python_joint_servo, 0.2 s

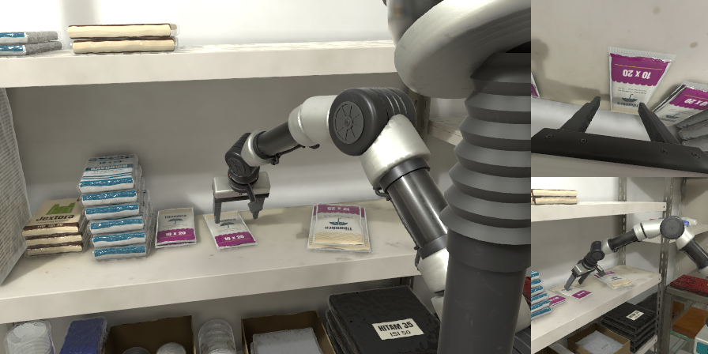R joints -18 39 8 77 -36 30 45, 733 241 1138, 64 4 -77, -6 100 0, 89. Torso joints 281. Camera -356 350 1602, 94 -16 -31, -18 -98 -2
arm.servo_j([-0.321, 0.686, 0.134, 1.343, -0.626, 0.526, 0.787])
arm.gripper.move(0.089)
torso.move(0.281)

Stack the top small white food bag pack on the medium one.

arm.servo_j([-0.383, 0.691, 0.105, 1.265, -0.622, 0.629, 0.852])
arm.gripper.move(0.118)
